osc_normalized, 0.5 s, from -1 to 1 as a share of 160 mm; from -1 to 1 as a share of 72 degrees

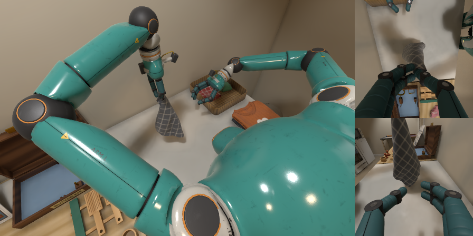R 448 -89 961, 0 91 -41, 100 0 0, 28, tips 0 -23 146, 12 22 147, -12 22 146. L 418 105 1134, -1 0 -100, -99 13 1, 0, tips 0 9 145, 12 -6 148, -12 -3 147. Base. Camera 1 254 1545, 55 -27 -79, -53 -85 -8

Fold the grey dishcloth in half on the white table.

[0.000, 0.000, 0.000, 0.000, 0.000, 0.000, 0.56, 0.000, 0.000, 0.000, 0.000, 0.000, 0.000, 0.000, 0.000, 0.000, 0.000, 0.000, 0.000, 0.000, 0.000, 0.000, 1.00, 0.000, 0.000, 0.000, 0.000, 0.000, 0.000, 0.000, 0.000, 0.000, 0.000, 0.000, 0.000]
